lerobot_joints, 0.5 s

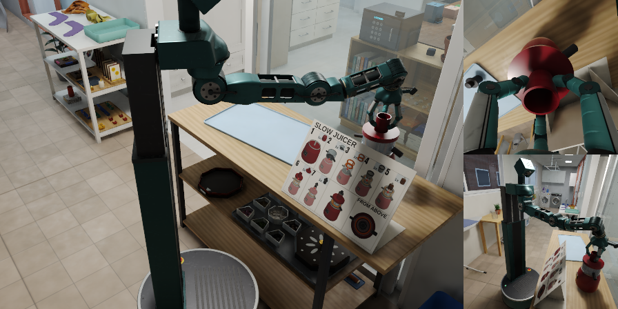R joints 0 78 30 35 -87 123, 714 62 258, 0 1 -100, -47 -88 0, 43, tips 0 -30 152, 26 15 152, -25 15 152. Torso joints 604. Base. Camera -2 -1242 1060, 10 82 -56, 99 -12 0
{"j1.pos": 0.2, "j2.pos": 77.7, "j3.pos": 30.4, "j4.pos": 35.0, "j5.pos": -87.2, "j6.pos": 122.9, "grip.pos": 29, "thumb_x.pos": 0.0, "thumb_y.pos": -30.3, "thumb_z.pos": 152.2, "index_x.pos": 26.4, "index_y.pos": 15.2, "index_z.pos": 152.2, "middle_x.pos": -25.3, "middle_y.pos": 14.6, "middle_z.pos": 151.7, "t1.pos": 603.9, "forward.pos": 0.0, "left.pos": 0.0, "turn_left.pos": 0.0}

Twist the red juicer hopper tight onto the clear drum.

{"j1.pos": -1.4, "j2.pos": 69.5, "j3.pos": 48.7, "j4.pos": 23.8, "j5.pos": -84.9, "j6.pos": 147.0, "grip.pos": 19, "thumb_x.pos": 0.0, "thumb_y.pos": -0.7, "thumb_z.pos": 137.4, "index_x.pos": -9.5, "index_y.pos": -5.7, "index_z.pos": 129.3, "middle_x.pos": 8.4, "middle_y.pos": -5.2, "middle_z.pos": 130.0, "t1.pos": 604.0, "forward.pos": 0.0, "left.pos": 0.0, "turn_left.pos": 0.0}
